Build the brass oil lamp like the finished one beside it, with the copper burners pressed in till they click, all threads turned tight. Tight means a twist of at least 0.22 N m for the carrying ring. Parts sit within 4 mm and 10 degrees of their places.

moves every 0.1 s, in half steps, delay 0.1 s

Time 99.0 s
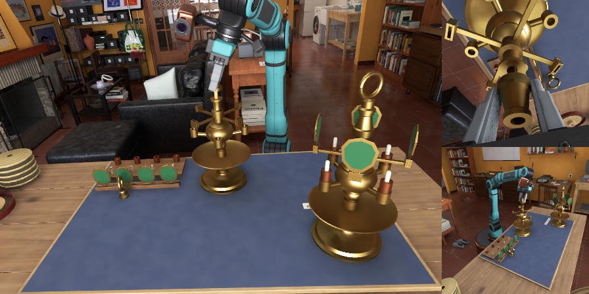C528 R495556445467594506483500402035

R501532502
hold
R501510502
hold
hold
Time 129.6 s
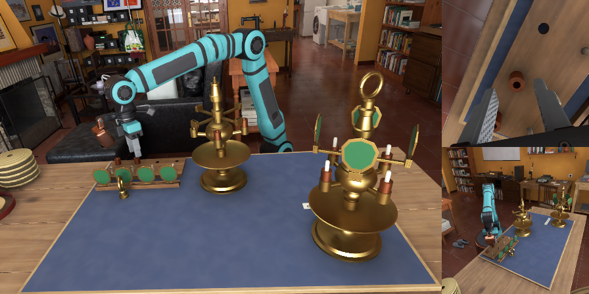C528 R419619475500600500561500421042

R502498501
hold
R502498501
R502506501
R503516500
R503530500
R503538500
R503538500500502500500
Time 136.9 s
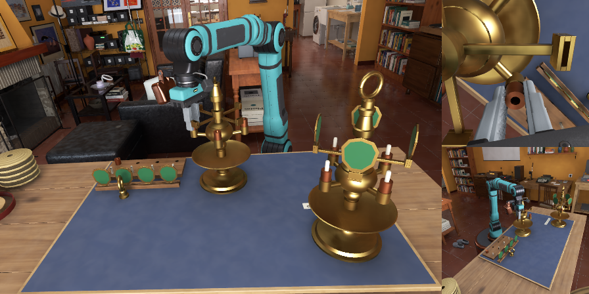C528 R477584445500600500446500416020

R502494503499500498514
hold
hold
hold
hold
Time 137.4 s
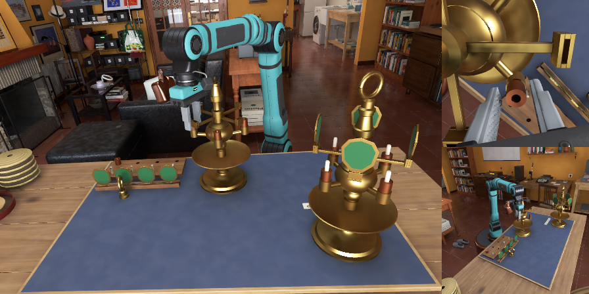C528 R477583446500600500446500416034

R503498501
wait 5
R503498501
hold
hold
R503484501
R502468503
R503436505
R503410512
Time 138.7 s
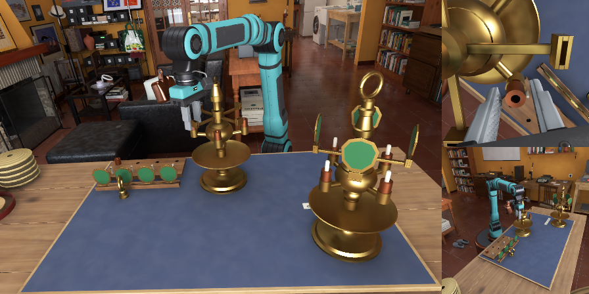C528 R478582446500600500446500416034

R508394538
R513396568
R521424610501502502500
R530460642
R540512657
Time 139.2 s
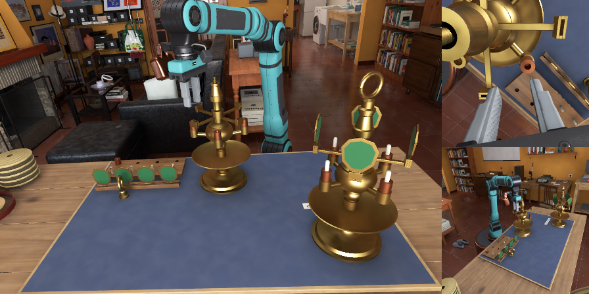C528 R478567451500600500446500416034

R547556656500500500500
R553596642500498500500
R558622627
R561640611
R563648593
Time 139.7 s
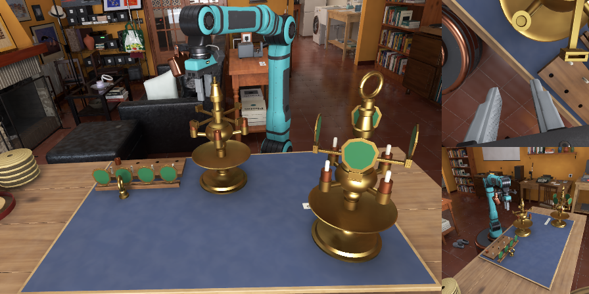C528 R487575480500600500445500416034

R560644571
R554630551
R542600535
R531570523
R519540514
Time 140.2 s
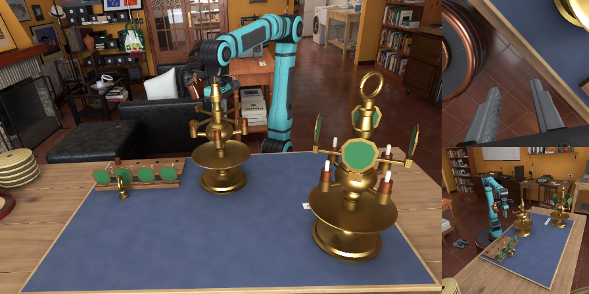C528 R497601494500600500446500416034

hold
hold
hold
hold
hold
B501496500
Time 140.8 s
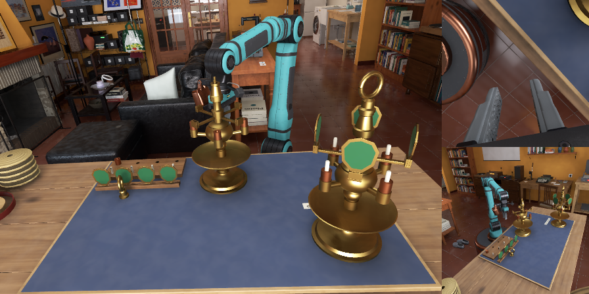C528 R499607495500600500446500416034

B503489500
R498498501 B506479500
B508470500
B510462500
B512454500
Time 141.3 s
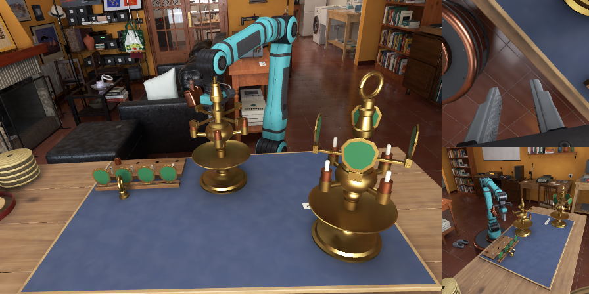C528 R490606495500600500446500416034

B514447500
B515441500
B517436500
B518432500
B519429499
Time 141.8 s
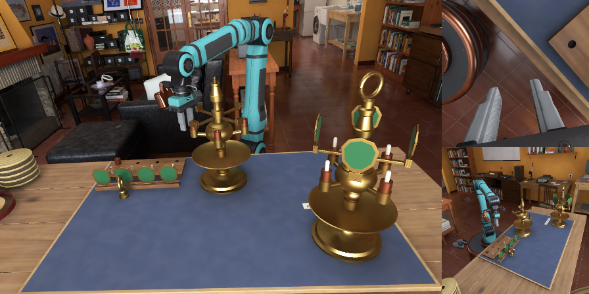C528 R461606496500600500446500416034

B519427499
B519425500
B520425500
B519426500
B519429500
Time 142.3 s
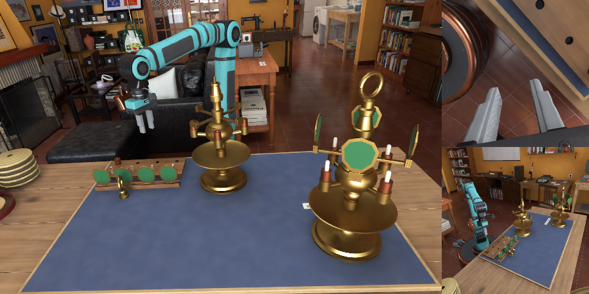C528 R423606498500600500446500416034

B518433500
B517437500
B515443500
B513449500
B511456499
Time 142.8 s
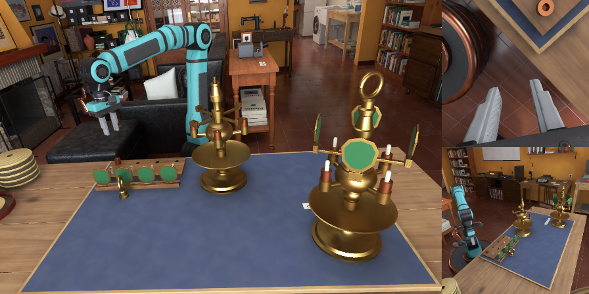C528 R390607498500600500446500416034

B510463500
B508472500
B505481500
B502490500
hold
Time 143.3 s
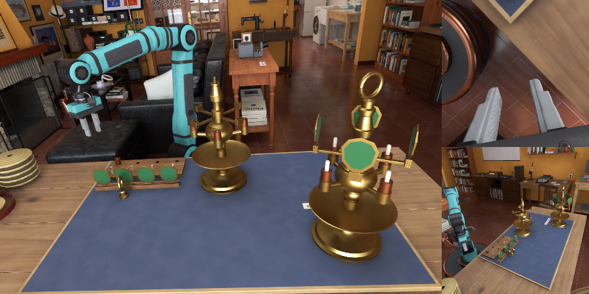C528 R374607499500600500446500416034

hold
hold
hold
R503498501500494500508
R504496500500486500500
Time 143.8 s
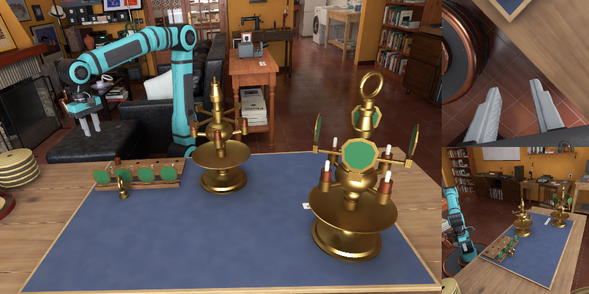C528 R374606499500600500446500416034

R507496496500472500500
R507494493500456500500
R510492490500438500500
R513492487500424500500
R516490485500414500500
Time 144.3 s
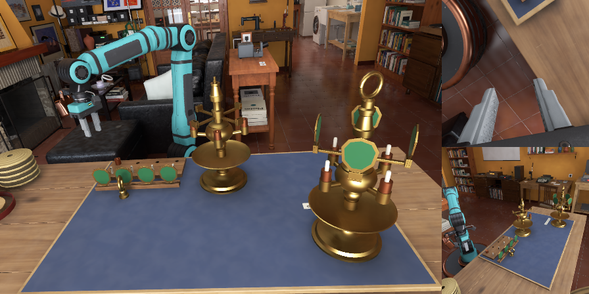C528 R375606498500600500467500406042

R514490483500410500500
R515488483500408498500
R515488483500408498500
R519486485500408498500
R519484485498408500500
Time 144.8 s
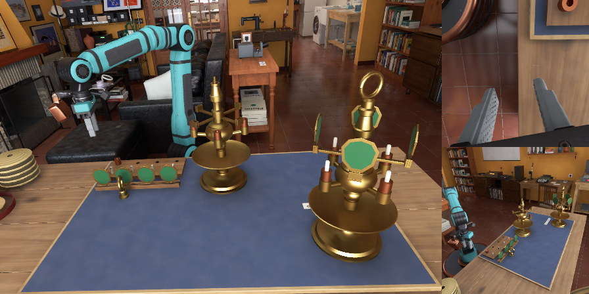C528 R378604494500600501524500403042

R521482486498408499500
R522480486500408500500
R523480486500408500500
R524478486500408500500
R525478486500410500500
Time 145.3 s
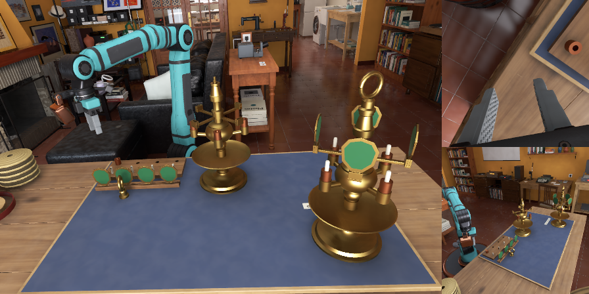C528 R382601491500600501575500433042

R527480486500408500500
R530488484500408500500
R531496481499408498500
R534506476499408498500
R537514472500408498500
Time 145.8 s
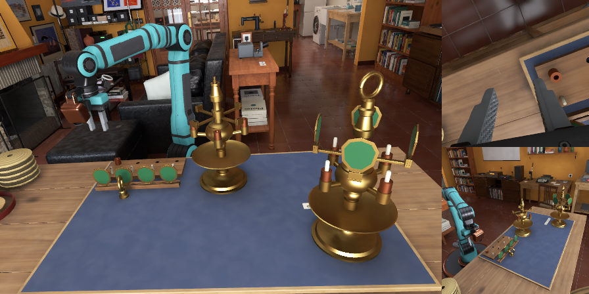C528 R387599488500600500599500487042

R540528469500408500500
R544540464500408500500
R547554461500410500500
R548564458500410500500
R545568461498418499500
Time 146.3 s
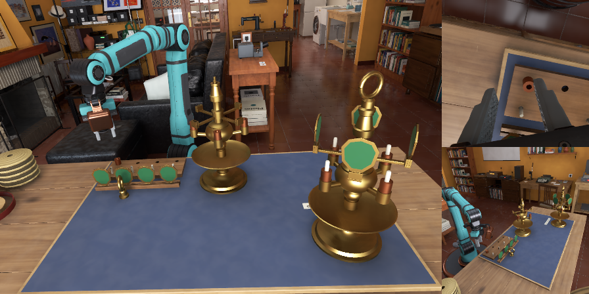C528 R395605482500600501590500544042

R540570466498428499500
R531562475498448499500
R520550483500466500500
R511532492500482500500
hold
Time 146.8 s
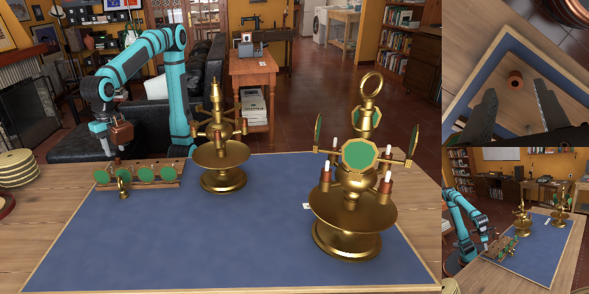C528 R401617476500600500567500575042

hold
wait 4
R498498501
hold
hold
R498508501
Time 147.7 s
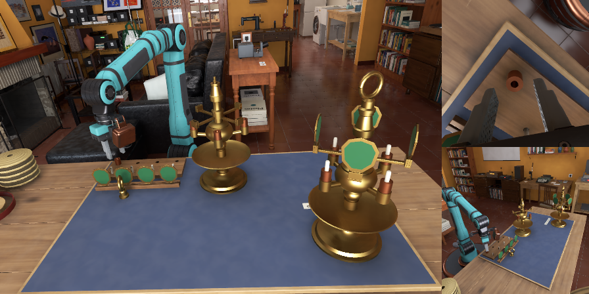C528 R401619475500600500564500577042

R500518503
R498532504499498498500
R497538503
R497538503
R498532501
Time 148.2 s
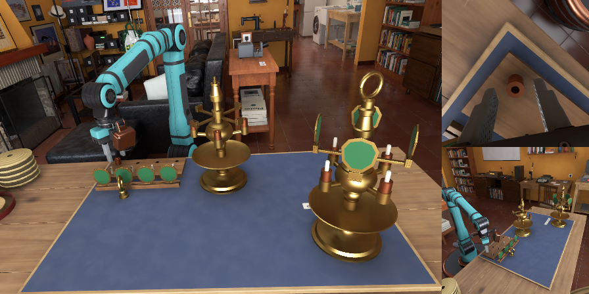C528 R401623476500600500563500577042

hold
R501510502
R501502502
R501500502500500500460
R501498502500500500460
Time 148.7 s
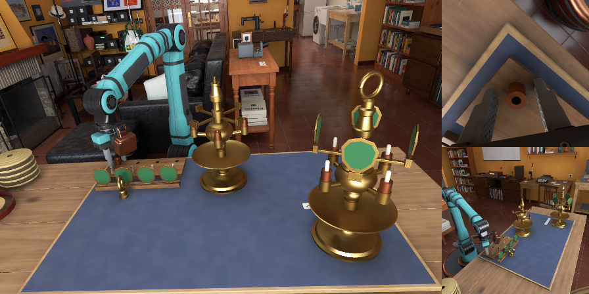C528 R400627476500600500563500577042

R501498502500500500471
hold
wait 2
R500486503
R500474503
R501454502
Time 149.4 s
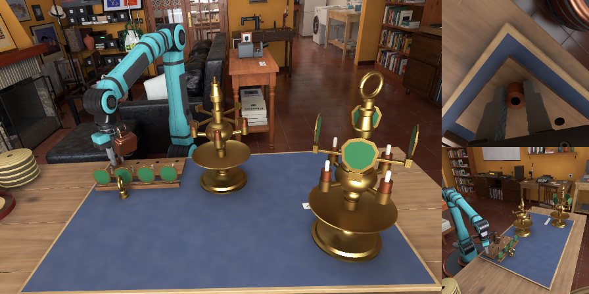C528 R400627476500600500563500577020

R507438502500496500500
R524416498500488500500
R547398498500478500500
R576382493500464500500
R601376492500452500500
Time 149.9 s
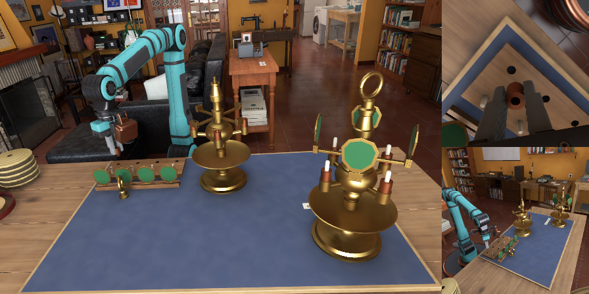C528 R404614475500600500558500581020

R621376493500444500500
R632380492502438499500
R640384494502436499500
R643388492502434499500
R648392492499432498500
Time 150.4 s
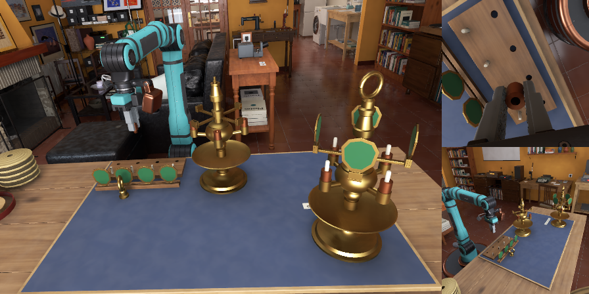C528 R426591473499600500525500597020

R650396494500432498500
R653398495500432498500
R656402496500432498500
R661410492502430498500
R663422488502426498500
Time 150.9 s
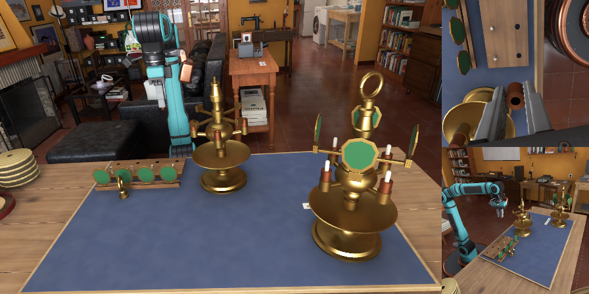C528 R454572472499600500482500598020

R668442481500424500500
R669466474500424500500
R662502467500426500500
R645536463501432498500
R611566468501448498500
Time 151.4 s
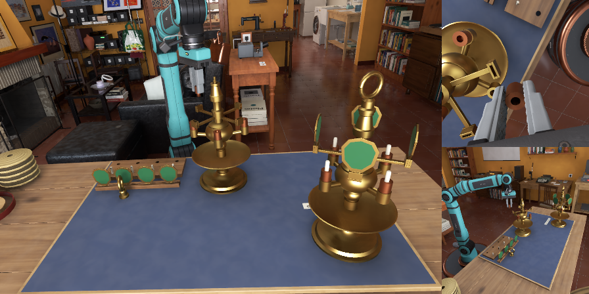C528 R484564468499600500439499579020

R573580478500464497500
R540576488
R517560498
R506536500
hold
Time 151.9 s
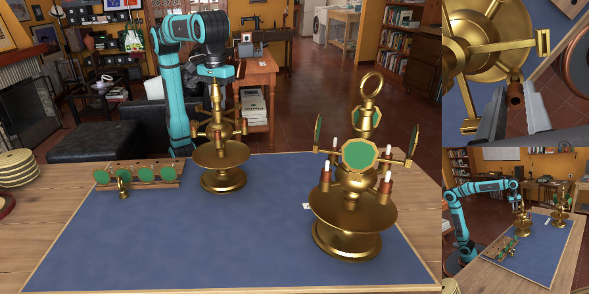C528 R497578464500600500424500565020

hold
hold
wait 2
R498502504
R497508503
R497512503
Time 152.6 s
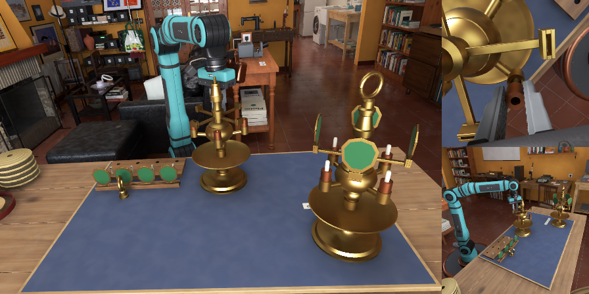C528 R497579464500600500424500565020

R497512503
R498512501
R500514503
R498516501
R498514501
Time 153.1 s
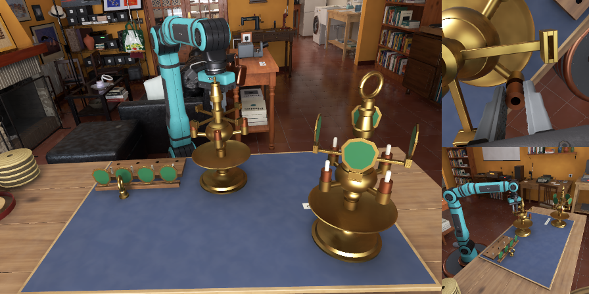C528 R497582464500600500424500565020

R497508503
R497504503500500500500
hold
hold
R500506503
R500512503
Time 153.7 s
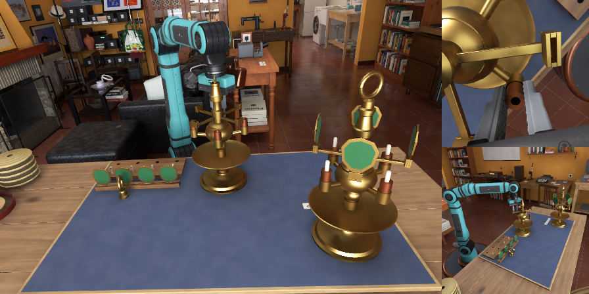C528 R496584464500600500424500565020

R500516503
R500520503
R498522501
R498526501
hold
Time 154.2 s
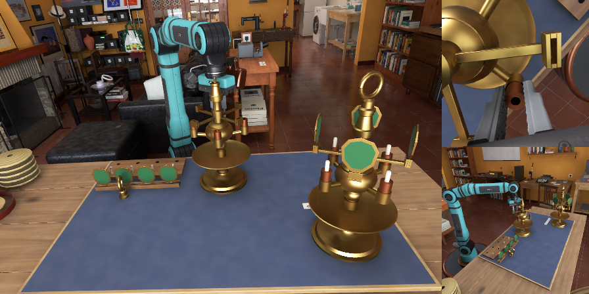C528 R497584464500600499424501565020

hold
R498514501
R498506501
R498498501
R498492501
hold
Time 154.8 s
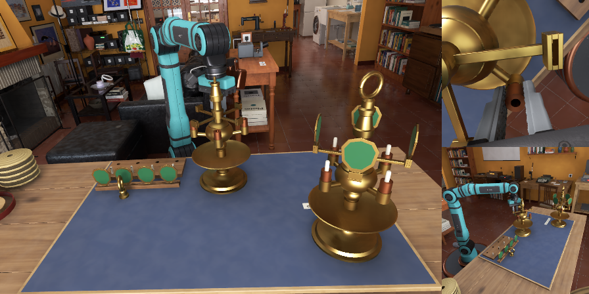C528 R497585464500600500424500565020

R498492501
hold
hold
R500492503498500501514
hold
hold
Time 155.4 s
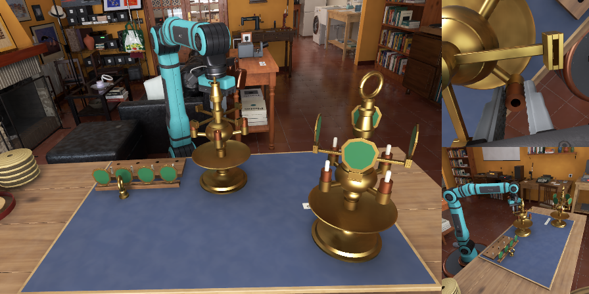C528 R497584464500600501424500565032

hold
hold
R497498503
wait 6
R497486503
R497474503
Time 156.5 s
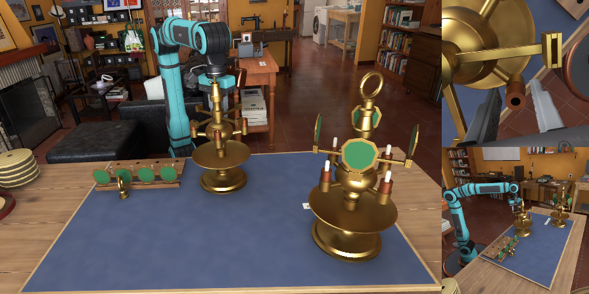C528 R497584464500600500424500565034

R495448504
R489430509
R474422522
R450428537
R419452556502502499500
